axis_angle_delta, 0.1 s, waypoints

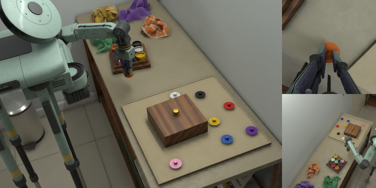R 516 161 109, -1 -1 -100, 59 -81 0, 13. Base. Camera 214 -1371 1290, 17 74 -65, 94 -32 -12

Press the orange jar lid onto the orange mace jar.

position: 0.3 5.5 0.9; rotation: 0.33 -0.30 0.90 1.0; gripper: 0.0
base: 0.0 0.0 0.0
